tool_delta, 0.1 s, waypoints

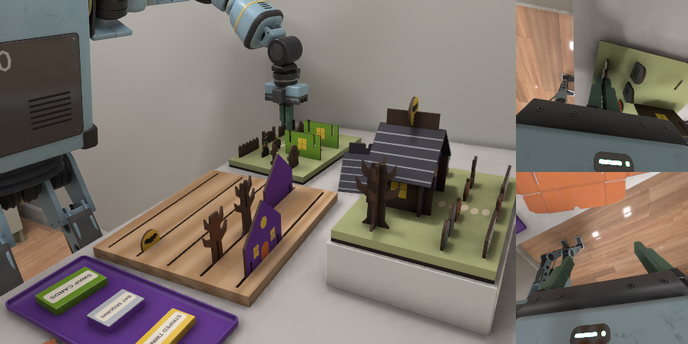R -647 178 352, 0 100 0, -67 0 -74, 110. L 61 396 1230, 0 100 0, 80 0 -60, 4. Base. Camera 1235, -2 40 92, 100 5 0

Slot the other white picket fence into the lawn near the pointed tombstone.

R500499500 L500500502500500501514 B500499500
